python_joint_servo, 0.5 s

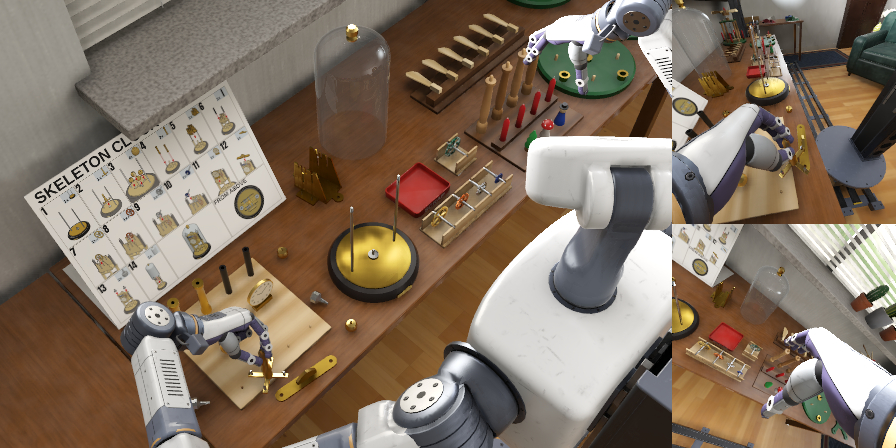R joints -7 67 52 126 80 -104 17, 371 -455 384, 0 0 -100, 100 0 0, 96, tips 15 -12 123, 21 106 124, 4 106 125, -13 107 122, -28 104 102. L joints 47 51 -57 80 117 -86 -51, 446 232 118, -53 -16 -84, -17 98 -7, 4, tips 16 -37 124, 23 -56 125, 7 -56 126, -10 -42 56, -22 -42 51. Torso joints 718. Base. Camera -84 528 1322, 43 -40 -81, -70 -71 -2
right.servo_j([-0.131, 1.169, 0.909, 2.196, 1.389, -1.807, 0.301])
right.gripper.move(0.096)
right.move_thumb(0.015, -0.012, 0.123)
right.move_index(0.021, 0.106, 0.124)
right.move_middle(0.004, 0.106, 0.125)
right.move_ring(-0.013, 0.107, 0.122)
right.move_little(-0.028, 0.104, 0.102)
left.servo_j([0.825, 0.883, -1.002, 1.401, 2.039, -1.502, -0.899])
left.gripper.move(0.004)
left.move_thumb(0.016, -0.037, 0.124)
left.move_index(0.023, -0.056, 0.125)
left.move_middle(0.007, -0.056, 0.126)
left.move_ring(-0.010, -0.042, 0.056)
left.move_little(-0.022, -0.042, 0.051)
torso.move(0.718)
base.move(0.000, 0.000, 0.000)

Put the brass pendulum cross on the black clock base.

right.servo_j([-0.131, 1.167, 0.909, 2.196, 1.389, -1.808, 0.300])
left.servo_j([0.954, 0.612, -1.052, 1.281, 1.948, -1.445, -0.792])
left.gripper.move(0.000)
left.move_thumb(0.016, -0.049, 0.120)
left.move_index(0.022, -0.051, 0.123)
left.move_middle(0.006, -0.048, 0.122)
left.move_ring(-0.011, -0.043, 0.055)
left.move_little(-0.021, -0.041, 0.052)
